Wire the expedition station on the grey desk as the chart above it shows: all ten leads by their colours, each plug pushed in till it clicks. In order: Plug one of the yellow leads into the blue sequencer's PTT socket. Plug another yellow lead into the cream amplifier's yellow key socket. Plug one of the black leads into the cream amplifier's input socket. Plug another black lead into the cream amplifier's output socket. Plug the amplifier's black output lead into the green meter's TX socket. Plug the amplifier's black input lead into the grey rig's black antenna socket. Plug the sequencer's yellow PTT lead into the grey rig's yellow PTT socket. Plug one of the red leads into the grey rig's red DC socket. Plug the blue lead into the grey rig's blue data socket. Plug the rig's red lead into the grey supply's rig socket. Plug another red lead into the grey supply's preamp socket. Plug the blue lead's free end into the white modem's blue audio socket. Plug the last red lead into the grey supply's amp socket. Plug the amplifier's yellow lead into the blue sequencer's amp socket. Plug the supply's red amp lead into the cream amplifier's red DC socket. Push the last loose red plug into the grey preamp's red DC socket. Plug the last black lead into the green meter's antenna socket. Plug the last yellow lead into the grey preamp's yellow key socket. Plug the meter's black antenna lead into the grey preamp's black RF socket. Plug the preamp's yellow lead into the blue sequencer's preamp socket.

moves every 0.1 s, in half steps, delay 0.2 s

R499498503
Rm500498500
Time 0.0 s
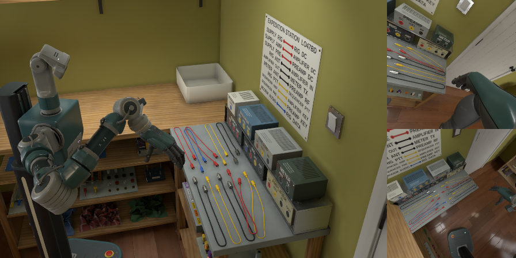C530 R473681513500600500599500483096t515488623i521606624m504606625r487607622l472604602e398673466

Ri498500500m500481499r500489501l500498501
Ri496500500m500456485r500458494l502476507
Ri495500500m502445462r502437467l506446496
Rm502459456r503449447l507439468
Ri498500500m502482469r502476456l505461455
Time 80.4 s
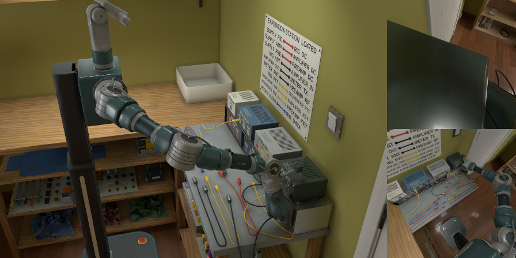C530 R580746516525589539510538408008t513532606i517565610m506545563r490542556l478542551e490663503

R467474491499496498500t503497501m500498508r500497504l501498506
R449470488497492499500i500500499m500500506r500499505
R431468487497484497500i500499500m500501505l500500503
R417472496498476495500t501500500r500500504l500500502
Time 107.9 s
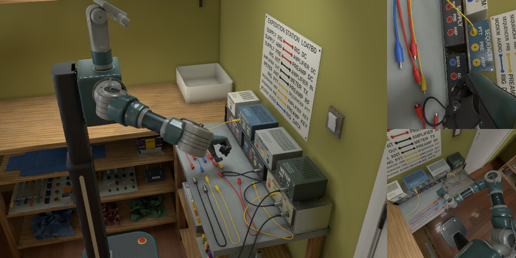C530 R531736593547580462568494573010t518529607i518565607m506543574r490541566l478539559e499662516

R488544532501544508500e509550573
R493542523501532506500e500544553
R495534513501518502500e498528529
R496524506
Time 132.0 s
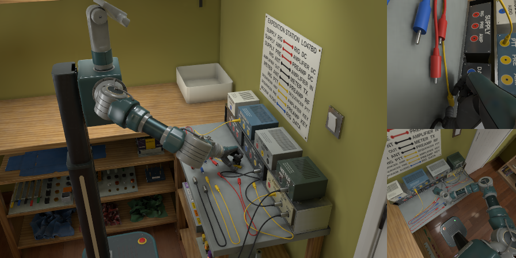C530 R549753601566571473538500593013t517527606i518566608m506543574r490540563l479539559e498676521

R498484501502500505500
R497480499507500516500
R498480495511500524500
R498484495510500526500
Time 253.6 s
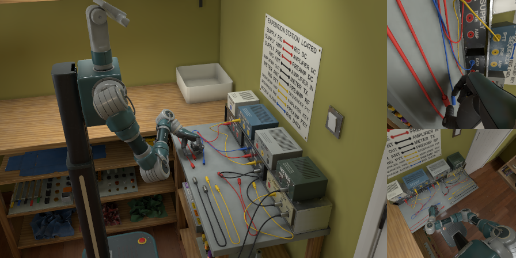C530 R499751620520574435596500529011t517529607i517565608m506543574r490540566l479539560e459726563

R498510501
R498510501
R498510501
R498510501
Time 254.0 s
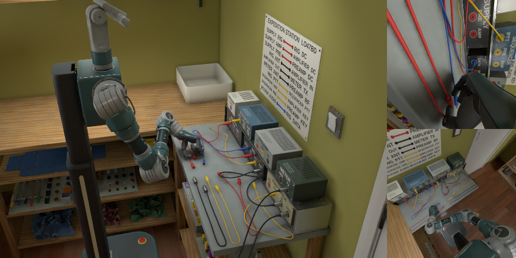C530 R499753620520573435596500529011t517529607i517565608m506543574r490540566l479539560e458726563

R498508501
R498498501t501500500
hold
R498500501
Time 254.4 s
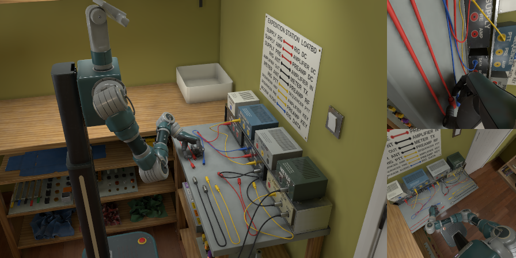C530 R500755620520573435596499529011t517529606i517565608m506543574r490540566l479539560e458726563

hold
hold
hold
hold
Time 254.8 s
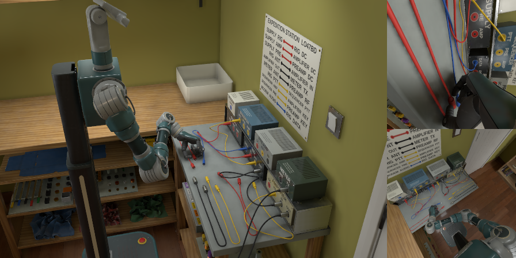C530 R500754620520573435596500529011t517529606i517565608m506543574r490540566l479539560e458726563

R497502499t500503500i500497500
Rt501505500i501495500
hold
Ri501495500
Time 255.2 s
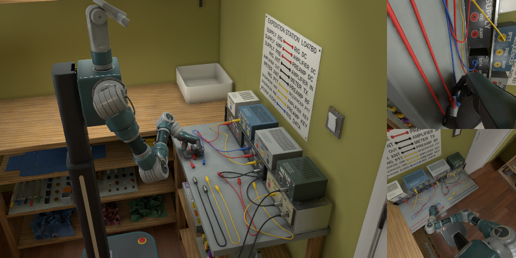C530 R500754620520573435596500529010t517529606i517565608m506543574r490540566l479539560e458726563

Rt500502500i500495500
Ri500495500
Rt500501498i500496498
Rt501511494i502488493m500500497r500500498l500500498
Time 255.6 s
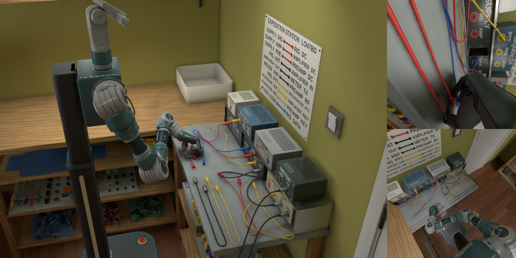C530 R500754620520573435596500529003t517533606i518560608m506543574r490540566l479539560e458726563

Rt503519489i504481488r500500497l501500497
Rt503522487i505479486m500500497
Rm500500497r500500497l501501497
R498498501m500500497r500500497
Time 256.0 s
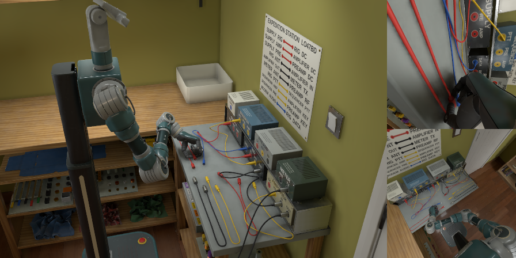C530 R500754620520573435596500529002t517534606i518559607m507543572r490540564l479539558e457726563

R498492501t503522486m500500497l500500498
R503478507500494500500t503521487i505480487m500500497r500500497l500500498
R509464516500488500500t502517490i504483490m500500497l500500498
R518452529500478500500t501513493i502487493m500500497r500501497l500501498
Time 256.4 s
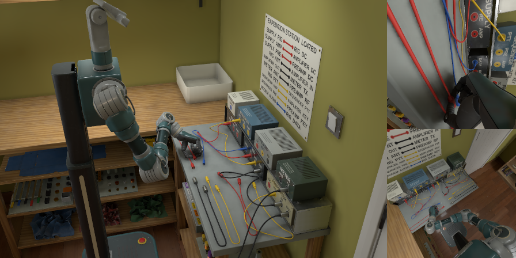C530 R499754620520573435596500529002t518534607i518558608m507543569r490540561l479540555e458726563

R525444546502468499500t501511494i502489494m500500497r500501497l500501498
R526446563502456499500m500500497l500501498
R527450575503446501500t501512493i502488493m500501498r500501499
R524454583503442501500t501515492i503486491r499502499l500501499e547470507
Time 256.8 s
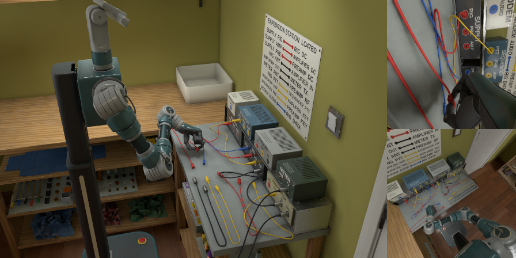C530 R504744626530574439590500544002t518534607i518558609m507543565r490541557l479540552e463724564

R523460586503440501500t502517490i504484489m500502499
R525470581504438500500t502519489i504482488
R532478571505436502500t502521487i504480486
R538484560505434502500t503523485i505479484
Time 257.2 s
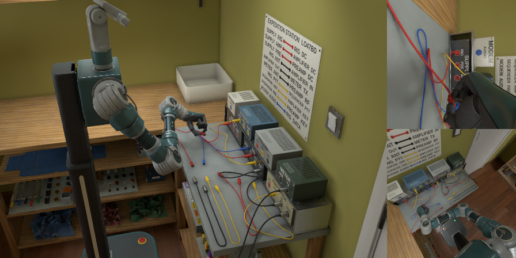C530 R511734645551574457564500577003t518534607i518558609m507545563r490543556l478542551e473717567

R544492550503436503500
R549498541503440503500
R550502534505446502500
R548508524504456500500e544454476
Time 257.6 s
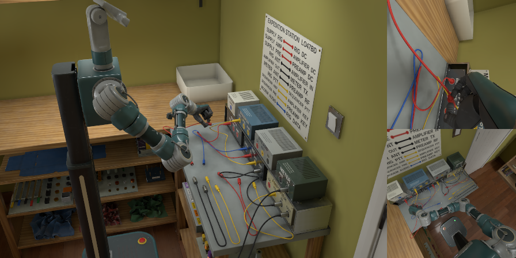C530 R520731660564576487521499598003t518534607i519558609m507546562r490543556l478542551e482710563

R548514518503466501500
R542518512503476501500
R536518506503484501500
R523514503503490501500t502522486i505479486
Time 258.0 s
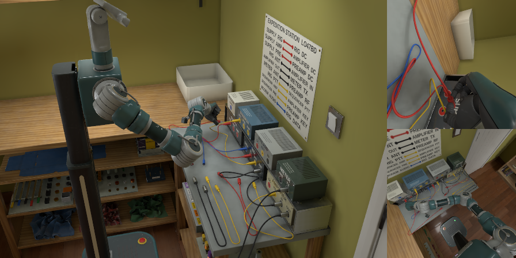C530 R530732667564576510487497599003t518534607i518558608m507546562r490543556l478542551e492701558

R514508502503494501500t501518489i503483489r500501499
R505504502t501514492i503487492m500500499l500501499
Rt500512493i502488493
hold
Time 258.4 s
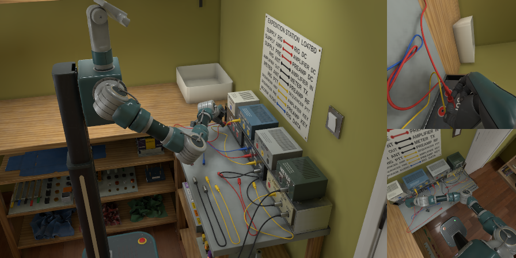C530 R536735668562576517478496598003t518534607i518558609m507546562r490543556l478542551e494697557

Rm500500501l500499501
R498500501
hold
hold
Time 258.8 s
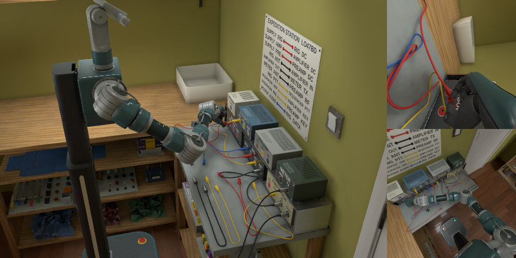C530 R537735668562576518478495597003t518534607i518558609m507546561r490543555l478543550e494697557

R496502502
hold
hold
hold
R506506504499498498500
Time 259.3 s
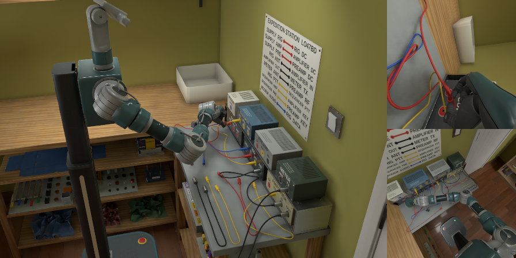C530 R537736668562576517478495598003t518534607i518558609m507546562r490544555l477542551e494697557

R515514504498496496500
R520520506501496497500
R518526505501496497500
R511528504
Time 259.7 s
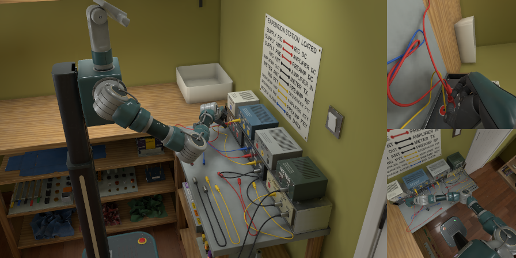C530 R539738669563576518476496597003t518534607i518558609m507546562r490544555l477542551e495697558

R503526503
R499520503
R498514501
R496508502
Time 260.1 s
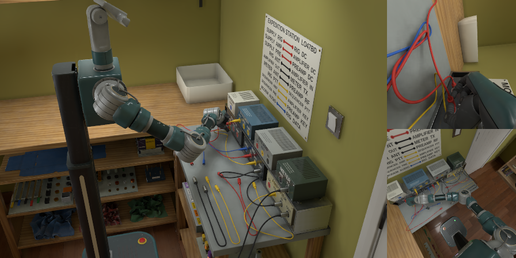C530 R542744669563575519475496597003t518534607i518558609m507546562r490544555l477542551e494697560

hold
hold
hold
R503500503
R509500505
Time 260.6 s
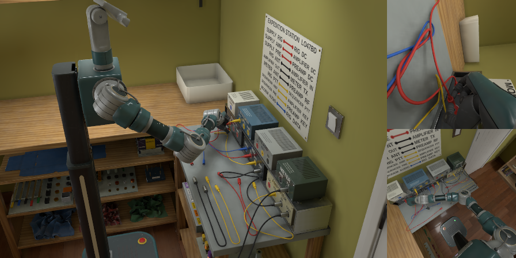C530 R542745669563575519475496597003t518534607i518558609m507546562r490544555l477542551e494698560

R511500504499498503500
R511498504
R512498503
R508500503
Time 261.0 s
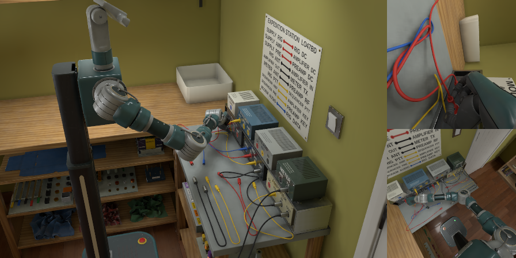C530 R544745670562576519475496597003t518534607i518558609m507546562r490544555l477542551e495697561

Rt501515492i503486491r500500501l501500500
Rt501517491i503484490
Rt502519489i504482488
Rt502521487i504480486
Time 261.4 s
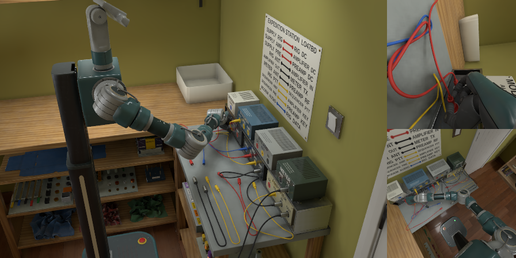C530 R545745670562576520474496597003t518533607i518558609m507546562r490543555l478542551e495695562

R503498501501500497500t502524485i504478484
R504500500503500492500i505478484
R506500499502500486500
R509498500502498486500
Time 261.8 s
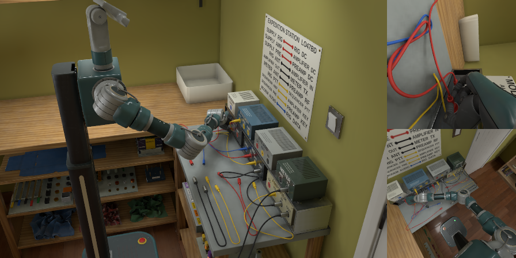C530 R545745670563575520474496597003t519534607i519557609m507546562r490543556l478542551e495695562

R513496501503496488500
R518496501503496492500
R522498501
R524498500501498497500
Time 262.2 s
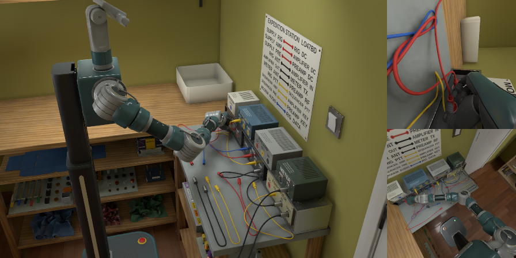C530 R546745670569569523472496596003t520533607i518557608m507546562r490543556l478542551e494698561

R524498500
R520496500499498498500
hold
hold
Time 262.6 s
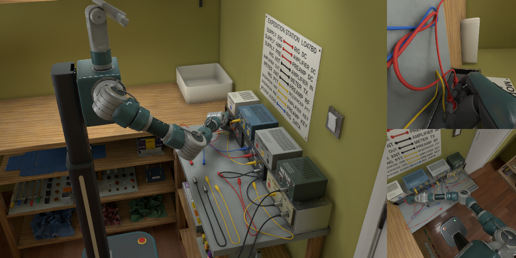C530 R547745671568569525470496595003t521533607i518557608m507546562r490543556l478542551e495696562

hold
R511500500t500522486i505481486m500499501r500499501l500500501
R505502498t498512494i502491493m500499505r500498504
R501502497t497500499i500503499m500500507r500498507l501498504
R499504498t496495501i499508500m500499510r500498508l501498507
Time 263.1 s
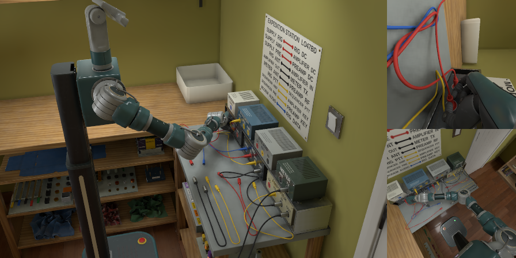C530 R547745671569568525469496595003t521533607i518557608m507545563r490543556l478542551e495695562

Rt496493502i499508500m500498505l501498506
R496498500t498493501i499507501m500499504r500499503l500499505
R490490498t499496499i500502500l500500503
R485482496501502502500t500500499r500500501
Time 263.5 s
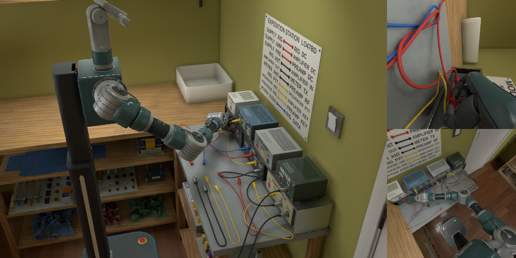C530 R548746670569568525470496595009t517530607i518564608m507543572r490540565l479539557e495696561

R469472490498506510500t501505499i501496499r500501500l501500500
R452462480495510518500t501511497i501492497m500500498r500501498l500500497
R434456470493520527500t501501500i500499500m500500501r500500501l500500499
R421458461490530537500t500501499i500498499m499500500r500499500
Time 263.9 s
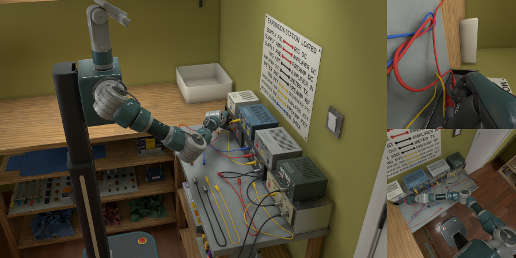C530 R544742669567570523472495596012t517528607i518566608m507543574r490540566l479539560e494697558

R420460453488538541500t500496502i499503502m499500502r500500501e495508485
R425460446486546537500t500498501m500500501e496506491
R435464439487554530500e491510495
R444470433486560524500t500499500
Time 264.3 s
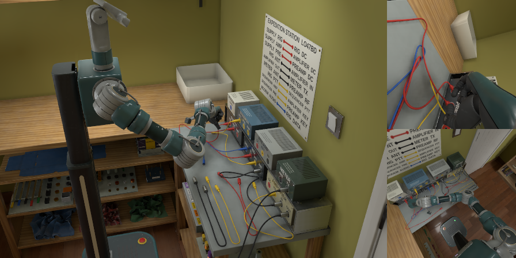C530 R528733660550586506493497600006t517531606i518562607m506543574r490540566l479539559e493700553

R456482432488562516500
R468496433487564510500
R481510434488566503500
R489522437488566499500
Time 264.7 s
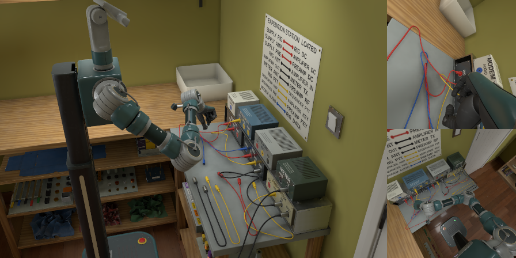C530 R515727644531593482535507594009t517530606i518564608m507543574r490540566l478539559e490703552

R492530438488566497500
R492528442489562496500
R493522459491546495500
R494516476493528494500
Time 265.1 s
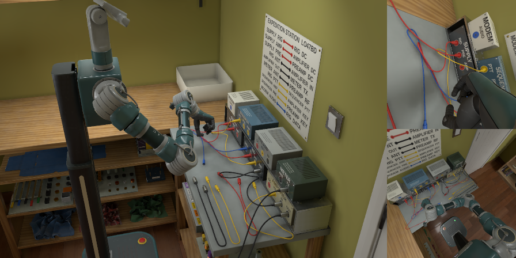C530 R512731629516592463575513565009t517530606i518564608m507543574r490540566l478539559e485708552

R496512486493520494500
R494512487494518496500
R494510487496518495500e502500504
R491508500498514496500e551450497
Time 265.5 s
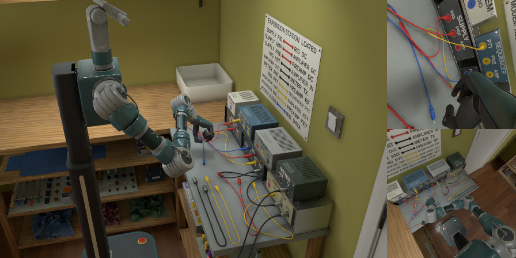C530 R511735622509589456589512543009t517530606i518564608m507543574r490540566l478539559e482711554

R493512490496518495500e598392493
R496524471491532491500e597372507
R494536461490544487500e575380534
R492538467492542486500e546414543
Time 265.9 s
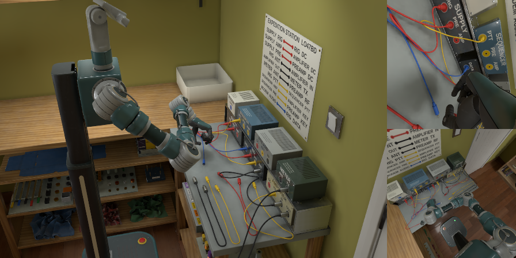C530 R509737620507588453595510531009t517530606i518564608m507543574r490540566l478539559e492700553

R494538476492534488500e520456539
R494534487495522494500e506482528
R496524495e501492517
R497512499e501496508
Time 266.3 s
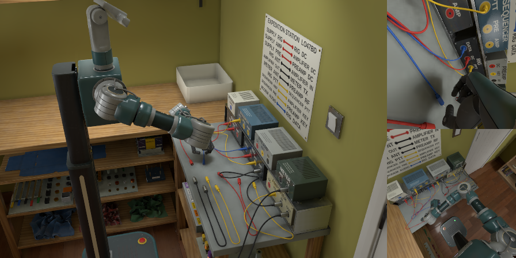C530 R508746612500584446600501502009t517530606i518564608m507543574r490540566l478539559e503682561

R498504501500500500500
hold
hold
hold
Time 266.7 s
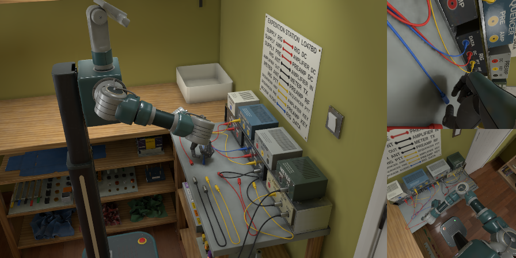C530 R508749611499584445600500498009t517530606i518564608m507543574r490540566l478539559e503681563

hold
R498502501496500500500
R501504502489500500500
R503506501485498500500
R504508500482498499500e498494529
R504508500484498498500e499492531
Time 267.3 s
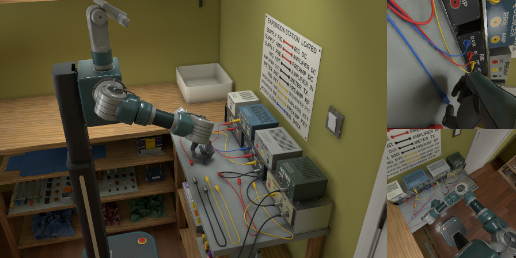C530 R509750611499581441600500498009t517530606i518564608m507543574r490540566l478539559e503681565

R505508502487498499500e498492529
R501510502489498500500
R498510501
R497510499
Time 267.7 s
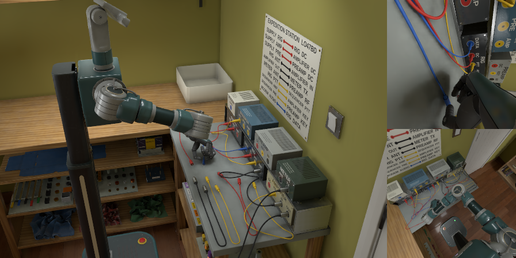C530 R510751611500574432600500500009t517530606i518564608m507543574r490540566l478539559e502680571

R498510501
R498510501
R498510501
R498510501
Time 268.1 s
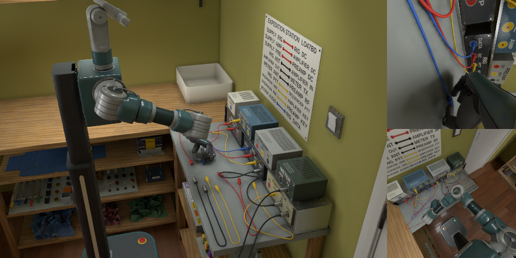C530 R510754611500573431600500500009t517530606i518564608m507543574r490540566l478539559e502681572

R498498501
hold
hold
hold
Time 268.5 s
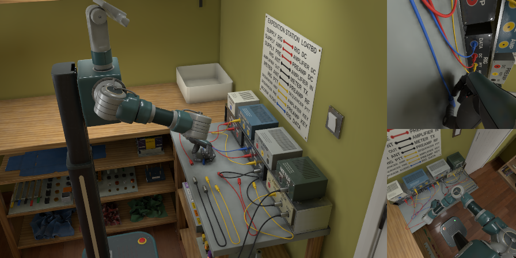C530 R510754611500573432600500500009t517530606i517564608m507543574r490540566l478539559e501682572

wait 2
R498502501
Rt500503500i500497500
R498502501t500505500i500495500
Ri501495500
Ri501495500
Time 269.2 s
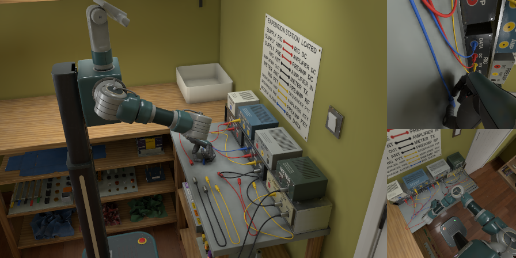C530 R510754611500573431600500500009t517530606i518564608m507543574r490540566l478539559e501682572

Ri501495500
Rt500501500i500495500
Rt500502500i500495500
Rt501502498i501496498m500500499
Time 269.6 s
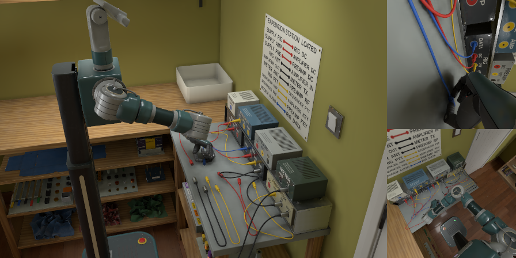C530 R510754611500573432600499500002t517534606i518560608m507543574r490540566l478539559e501682572

Rt502511493i503489493m500500497r500500498l500500498
Rt503518488i504482487r500500497l501500497
Rt503520487i504481486m500500497
R495500502t502521487i502479486m500500497r500500497l501501498
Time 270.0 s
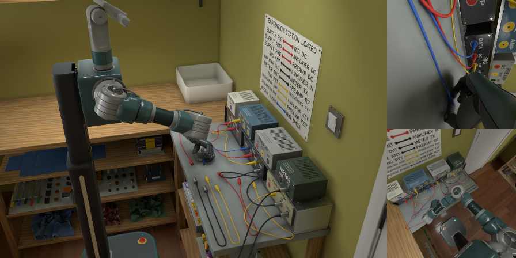C530 R510754611500573431600499500001t518535606i519558608m507543573r490541565l478539559e502682572

R496492502t503521486m500500497r500500497l501501498
R496478506500494500500t502520487i504481487m500500497l500500498
R496466515500488500500t502516490i503485490m500500497r500500497l500500498
R497452532500476500500t502512493i502489493m500500497l500500498
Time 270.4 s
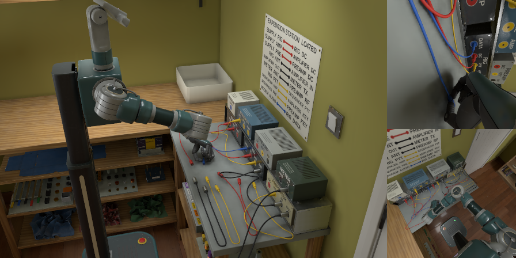C530 R510754611500573432600500500000t518535607i519557608m507543569r490540562l479540555e502682572

R495442548503464501500t501510494i502490494m500500497r500501497l500501498
R494436564503452501500m500500497r500501497l500501498e513442525
R495436577502444499500e511434530
R497438587503440501500e508438527
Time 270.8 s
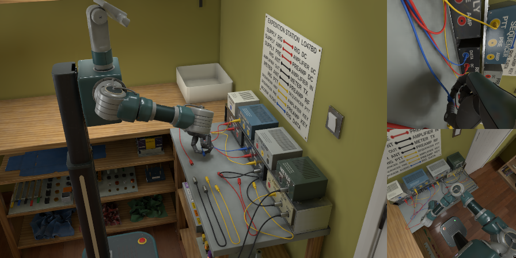C530 R510744617512574433598500518000t518535606i521557608m507543566r490541559l479540553e504675573

R500442592503438501500t502512493i501488492m500501499r499501499l500501499e506436524
R502446591503438501500t503514492i502486491
R506450592503438501500t503516490i502484489m500501499r499502499
R512456586504438500500t503518489i502482488
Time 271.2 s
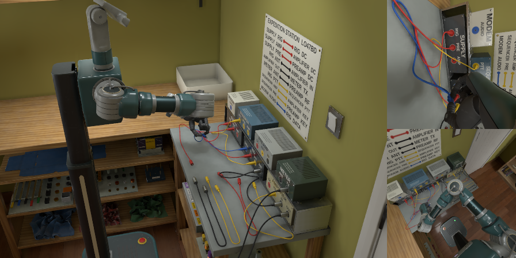C530 R511730636539575446581500559000t517535606i520557608m507544563r490541556l478541551e506661580

R517462582505436502500t503521486i505481486r500501500e508452483
R525466576505436502500t503522485i505480485e510460474
R530470572505438502500e507468473
R534476566505442502500e505472478
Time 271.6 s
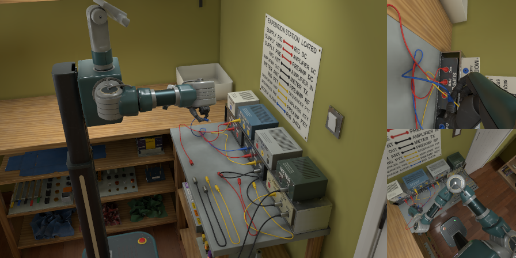C530 R514721657559576471545499589001t518535606i518557608m507545563r490543556l478542551e507650580

R536480561503446501500
R539482553504454500500
R540486541505462502500
R539492528503474503500
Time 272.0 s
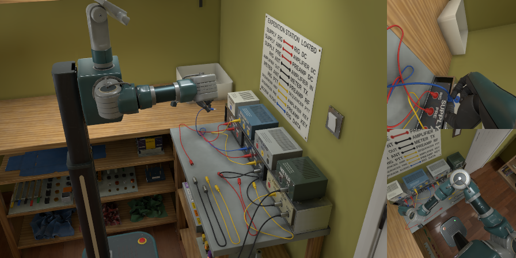C530 R522715672565576500503498600001t518535607i518557608m507545563r490543556l478542551e508642576

R533494520503482501500
R522496514502488499500
R515498509500494500500t501521486i504481487
Rt501516490i503485490m500501499r500501499
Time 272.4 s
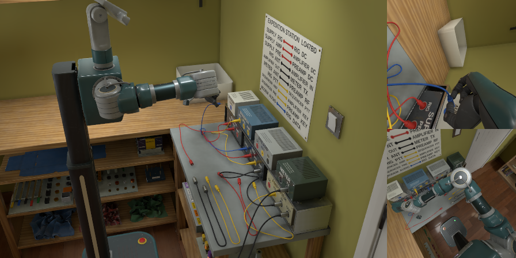C530 R530713680563577515481496598001t519535607i518557608m507545563r490543556l478542551e508639576

Rt500512493i502489493l500500499
Rt500510494i501490494
hold
Rm500500501l500500501
